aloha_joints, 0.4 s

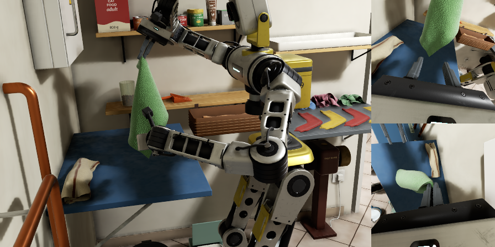R joints 113 41 -69 114 93 -96 -16, 422 -111 405, 52 18 -83, 85 -4 53, 3. L joints 41 56 -49 107 123 -53 -65, 417 93 164, 4 -93 -37, -100 -4 0, 50. Torso joints 441. Base. Camera 483 1213 588, -14 -94 -31, -98 17 -5
[0.714, 0.970, -0.855, 1.864, 2.145, -0.929, -1.140, 0.45, 1.972, 0.721, -1.206, 1.987, 1.623, -1.679, -0.278, 0.03, 0.441, 0.000, 0.000, 0.000]

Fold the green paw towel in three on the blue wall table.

[0.714, 0.970, -0.855, 1.865, 2.145, -0.929, -1.140, 0.45, 1.973, 0.721, -1.206, 1.988, 1.622, -1.679, -0.277, 0.04, 0.441, 0.000, 0.000, 0.000]
